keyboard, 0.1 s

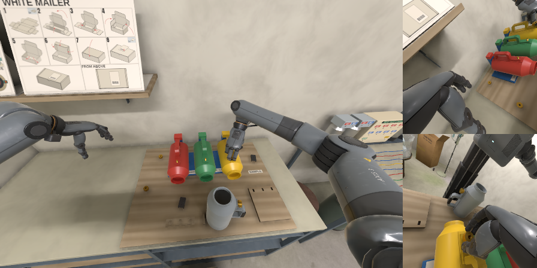R 164 527 441, 1 100 1, -51 2 -86, 24, tips 16 28 124, 25 67 125, 6 70 124, -13 40 67. L -404 387 371, 0 100 0, -35 0 -94, 87, tips 17 5 123, 28 -98 125, 6 -99 125, -17 -99 121. Base. Head -5 41. Camera 723, 0 66 75, 100 0 0

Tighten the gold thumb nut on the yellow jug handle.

R> e8 x7 thumb 0 4 -1 index 0 -2 -1 middle 0 -2 0
